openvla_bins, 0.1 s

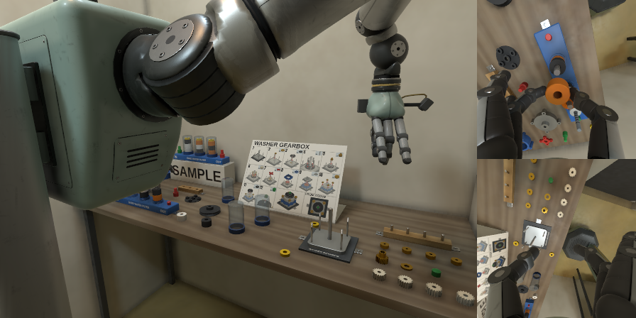R 342 -12 667, 4 98 22, -21 22 -95, 56, tips 0 -38 145, 23 101 131, 0 35 147, -23 102 129. L -368 57 1185, 7 97 25, -83 19 -52, 31, tips 0 27 145, 23 -79 145, 0 -22 146, -23 -77 146. Base. Camera 1291, -3 -97 -22

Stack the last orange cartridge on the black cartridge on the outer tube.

128 128 128 128 128 128 113 128 128 128 128 128 128 128 128 128 128 128 128 127 129 128 128 128 128 33 128 128 128 128 128 128 128 128 128 128 128 128 128 128 128
